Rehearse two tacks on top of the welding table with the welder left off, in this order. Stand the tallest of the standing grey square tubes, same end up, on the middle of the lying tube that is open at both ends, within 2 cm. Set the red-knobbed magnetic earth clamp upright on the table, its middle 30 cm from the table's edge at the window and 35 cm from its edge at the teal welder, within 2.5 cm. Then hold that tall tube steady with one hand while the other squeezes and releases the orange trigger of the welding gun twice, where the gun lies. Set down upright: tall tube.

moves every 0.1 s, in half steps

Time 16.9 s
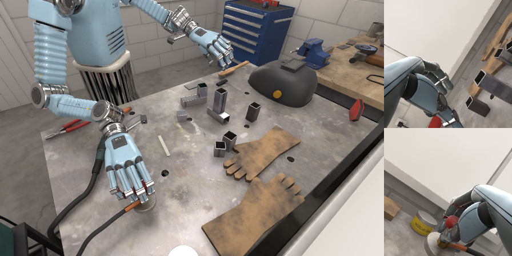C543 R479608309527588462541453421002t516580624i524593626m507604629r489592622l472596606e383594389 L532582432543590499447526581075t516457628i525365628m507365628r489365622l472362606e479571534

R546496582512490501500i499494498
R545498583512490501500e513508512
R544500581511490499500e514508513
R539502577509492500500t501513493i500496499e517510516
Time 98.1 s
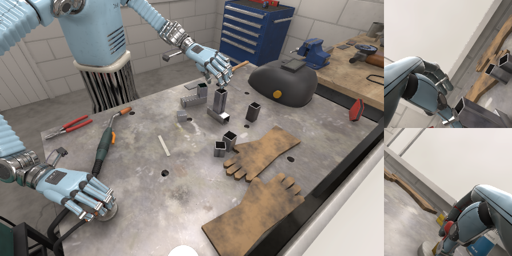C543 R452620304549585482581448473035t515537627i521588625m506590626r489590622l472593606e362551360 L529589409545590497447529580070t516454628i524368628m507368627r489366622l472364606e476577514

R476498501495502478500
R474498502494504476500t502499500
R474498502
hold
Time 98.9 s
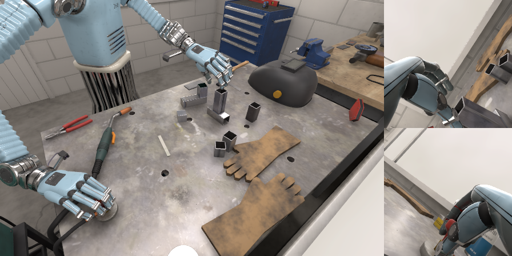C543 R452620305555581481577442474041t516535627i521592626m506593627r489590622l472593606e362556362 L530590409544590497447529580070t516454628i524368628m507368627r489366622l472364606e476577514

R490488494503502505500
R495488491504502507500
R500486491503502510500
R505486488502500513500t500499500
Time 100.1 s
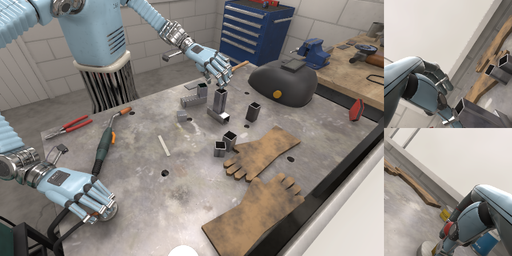C543 R454620303540590486585457470027t516539627i521581620m505584621r489590622l472593606e364547358 L529589409545589497447529580070t516454628i524368628m507368627r489366622l472364606e476577513

Rt498506500m500494496
hold
hold
hold
hold
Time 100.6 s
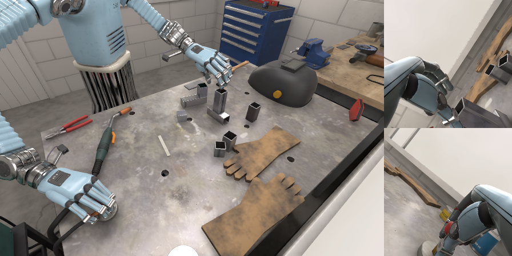C543 R454620304541590486585457470025t515541627i521581620m505585621r489590622l472593606e364547358 L529589409545589497447529580070t516454628i524368628m507368627r489366622l472364606e476577513

hold
hold
R487490497496500493500
R484492499494500483500
R480492501492500479500
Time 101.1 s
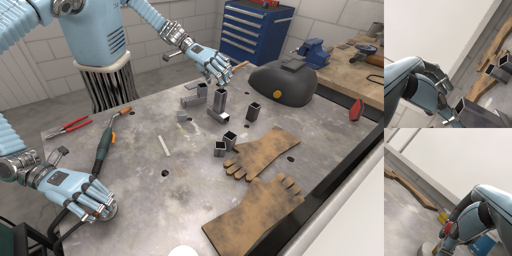C543 R453620304546587484582451471026t514542627i520582622m505586623r489590622l472593606e363550359 L529589409545589497447529580070t516454628i524368628m507368627r489366622l472364606e476577514

R479496502492500479500t502504501
R482496500493500481500t504503501
R482498500t506503501
R482498500t507503501i502493493
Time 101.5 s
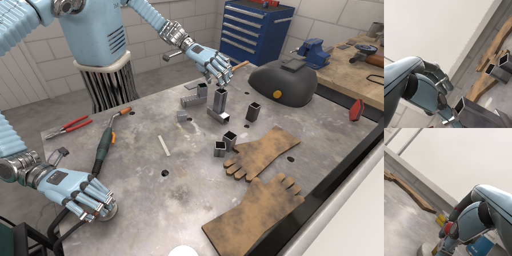C543 R453619304548586482581449472027t515542627i520584624m505587624r489590622l472593606e362551360 L530590409544590497447529580070t516454628i524368628m507368627r489366622l472364606e476577514

R482498500t508503500
hold
R478498500496502479500
R474498502497502477500
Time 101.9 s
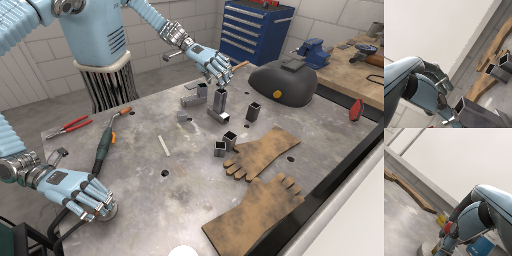C543 R453620304548586482582449474027t516543627i520585625m505587624r489590622l472593606e363551360 L530590409544590497447529580070t516454628i524368628m507368627r489366622l472364606e476577514

R472500503497502477500
R471502506496504475500
R471502506
R472500503
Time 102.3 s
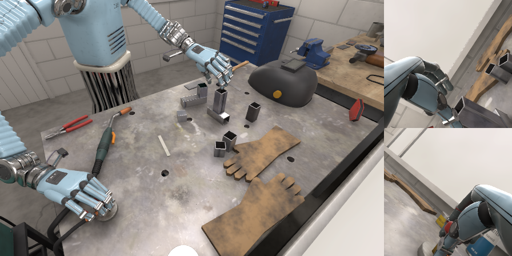C543 R453620304549585482581448474027t517544628i519587625m505589625r489590622l472593606e362552360 L530590409544590497447529580070t516454628i524368628m507368627r489366622l472364606e476577514

R472500503t502504500
hold
Rt500504500
R471500504495502478500
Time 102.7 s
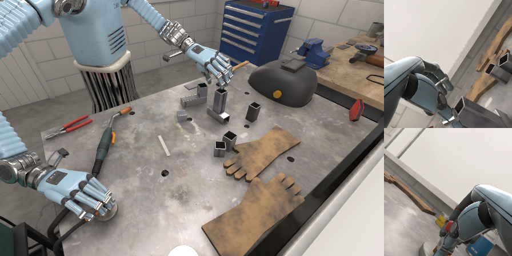C543 R453620305551584482580446473028t516544627i519587625m505590625r489590622l472593606e362553361 L530590409544590497447529580070t516454628i524368628m507368627r489366622l472364606e476577514

R469500505
R467502506493502477500t502504500
R465502507492502475500
hold
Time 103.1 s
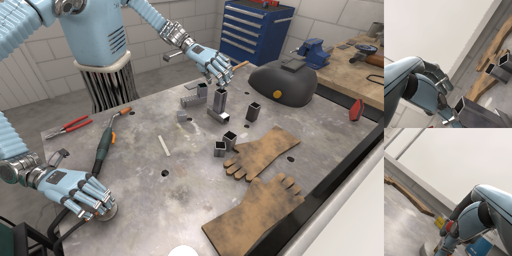C543 R452620305552583481579444473029t514546627i519589627m505592626r489590622l472593606e362554362 L530590409544590497447529580070t516454628i524368628m507368627r489366622l472364606e476577514

hold
R466502504494500476500
R464502505494500474500
R464502505491502473500
R464502505491502473500
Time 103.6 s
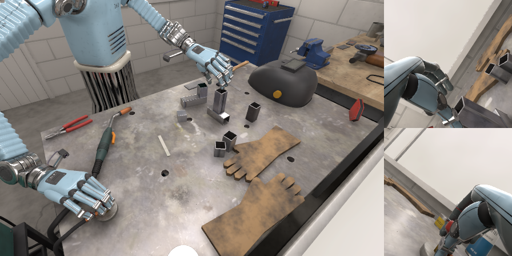C543 R452620305554582481578443473029t514546627i519590627m505593626r489590623l472593606e362555362 L530590409544590497447529580070t516454628i524368628m507368627r489366622l472364606e476577514

R464502505t505503501
Rt507503501
Rt509503501
hold
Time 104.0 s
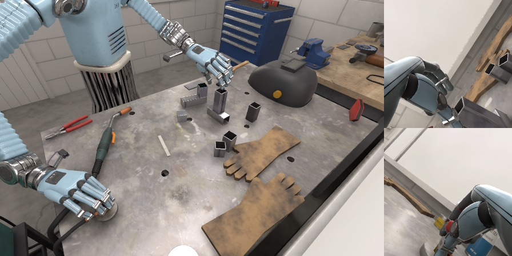C543 R452620305554582481578443474029t515546627i519591627m505593627r489591623l472593606e362555362 L530590409544590497447529580070t516454628i524368628m507368627r489366622l472364606e475577514

R466502504t509503501
R473500500495502482500
R480498497500502491500e504510503
R488496495502504495500t502504501e504500498
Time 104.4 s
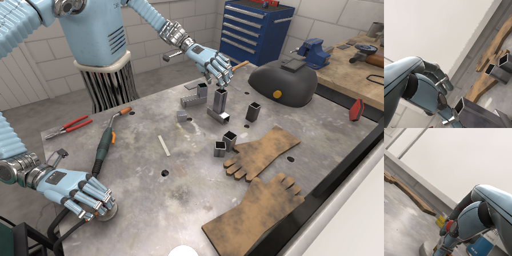C543 R452620305550585482581447474028t517546628i519589626m505592625r489590622l472593606e362552360 L530590409544590497447529580070t516454628i524368628m507368627r489366622l472364606e475577513

R494494492504504500500e501494497
R497492490505504504500e502488495
R501492488503506505500
R501492488501516502500t500505500
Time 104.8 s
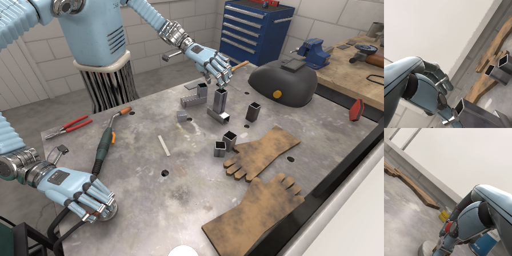C543 R453620304543589485584455471023t517545628i520583622m505587623r489590622l472593606e363547358 L529589409545589497447529580070t516454628i524368628m507368627r489366622l472364606e476577513

R496492488498528496500t499504500
R496492488499534494500
R499490489500536496500
R500488491498536496500
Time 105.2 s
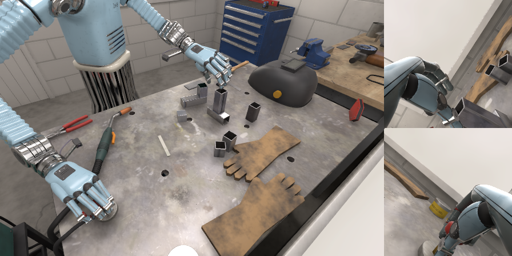C543 R453620303537590476576456451022t514544628i521580620m505585622r489590622l472593606e355563370 L529589409545589497447529580070t516454628i524368628m507368627r489366622l472364606e476577513

R500486491495534496500
R497488490495534496500
R495488491495536496500
R493488490496538497500
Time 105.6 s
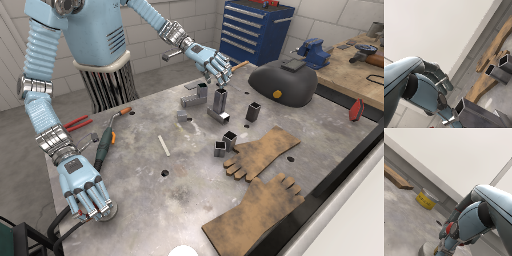C543 R453620302530590467561456434021t514544627i521577619m506585622r489590622l472593606e369595398 L529589409545589497447529580070t516454628i524368628m507368627r489366622l472364606e476577513

R491488491498538496500t505506501 L497500499
R491488491496538497500t507506501
R489488492496538497500t507504501
R489488492496538497500i500501499 L498498501
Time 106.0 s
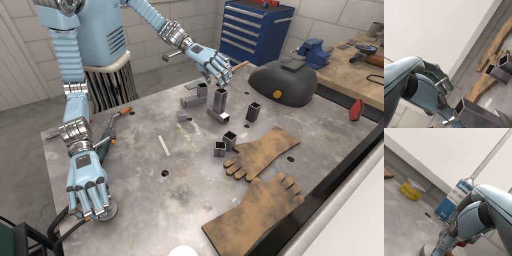C543 R453620301521590461542456421017t520546628i522576618m506584621r489590622l472593606e394604415 L529589409545589497447529580070t516454628i524368628m507368627r489366622l472364606e476577513

R488488495497538499500t499502500i500501499
R489488497496538500500t494502500i500500499e610492545
R487488496496538500500e614480538
R485488497496536500500e626466535 L497498504
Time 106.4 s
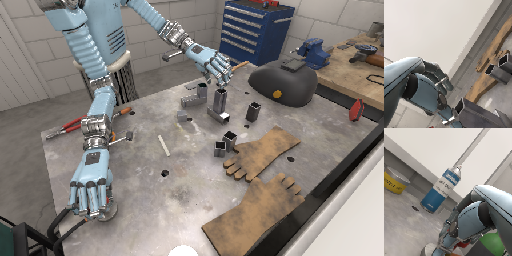C543 R452620300510590457519455412017t516546628i522574617m506584622r489590622l472593606e419603424 L529589409545589497447529580070t516454628i524368628m507368627r489366622l472364606e476577513

R483488497496536502500e626454528
R480486497496538502500 L496498502
R481488498496536502500
R486488503498522501500
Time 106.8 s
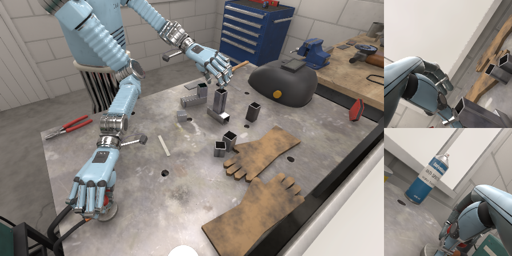C543 R451620299499589455497455411018t514545628i522574617m506585622r489590622l472593606e446590428 L529589409545589497447529580070t516454628i524368628m507368627r489366622l472364606e476578514

R487490502t504502501
Rt507501501
R487488502t509501500
R488488504494504501500t509501501
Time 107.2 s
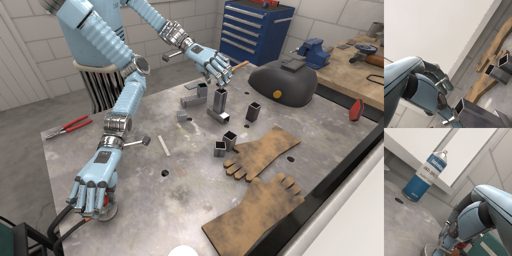C543 R451621299497590456494456410017t519546628i522574617m506585622r489590622l472593606e450588428 L529589409545589497447529580070t516454628i524368628m507368627r489366622l472364606e476578514

R489488510487504502500t504501500
R490490516482502500500t496501500i500500498
R492492520480500501500
R491492522479502502500 L496496505
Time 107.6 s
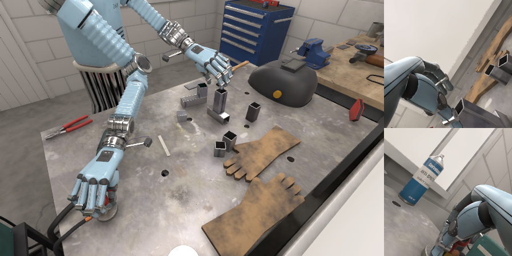C543 R451620300497586449494449414017t520548628i521576618m506586624r489590622l472593606e451587430 L529589409545589497447529580070t516454628i524368628m507368627r489366622l472364606e476577513

R490492521483502502500
R491494518
hold
L499498507
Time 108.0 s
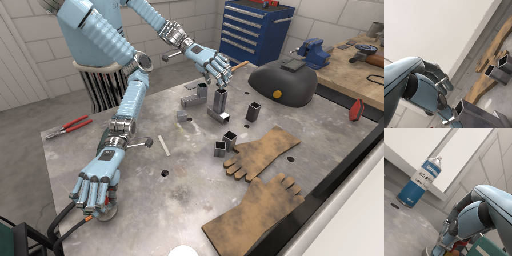C543 R452620300497585447493447416017t519549628i521578620m506587625r489591623l472593606e452585430 L529589408545589497447529580070t516454628i524368628m507368627r489366622l472364606e476578513

hold
R492494520487500505500
R492494524484500504500 L497496508
R491496527484500504500
